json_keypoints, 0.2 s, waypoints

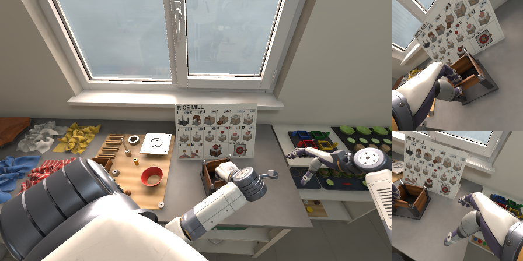R 640 22 202, -31 30 -90, 70 72 0, 96, tips 15 -12 123, 21 106 124, 4 106 125, -13 107 122, -28 104 102. L 456 202 129, 0 8 -100, -53 -84 -7, 1, tips 16 -41 123, 24 -56 125, 6 -57 126, -10 -43 56, -22 -42 51. Base. Camera 111 56 754, 53 49 -69, 68 -74 0
{"right": {"points": [678.0, -14.7, 310.1, 600.0, -20.1, 202.2, 680.7, 63.3, 202.0], "thumb": [15.0, -12.1, 123.1], "index": [21.1, 105.7, 124.2], "middle": [4.0, 106.4, 125.3], "ring": [-12.5, 106.7, 121.6], "little": [-28.1, 104.4, 102.2]}, "left": {"points": [455.9, 192.2, 248.8, 450.4, 193.1, 128.5, 461.5, 210.7, 129.9], "thumb": [15.7, -40.5, 122.8], "index": [23.9, -55.8, 124.7], "middle": [6.1, -56.9, 125.6], "ring": [-9.9, -42.8, 56.2], "little": [-22.1, -42.1, 50.9]}, "base": [0.0, 0.0, 0.000]}

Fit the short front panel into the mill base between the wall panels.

{"right": {"points": [678.0, -14.8, 310.0, 600.0, -20.1, 202.1, 680.7, 63.2, 202.0], "thumb": [14.9, -12.0, 123.1], "index": [21.1, 105.6, 124.3], "ring": [-12.6, 106.7, 121.6], "little": [-28.2, 104.3, 102.2]}, "left": {"points": [451.1, 187.8, 232.5, 449.7, 192.6, 112.2, 460.3, 209.4, 114.4], "thumb": [18.4, -57.3, 115.8], "index": [21.7, -46.0, 120.8], "middle": [5.8, -49.9, 122.1], "ring": [-10.2, -42.3, 56.0], "little": [-21.8, -42.1, 50.9]}, "base": [0.1, -0.1, 0.000]}
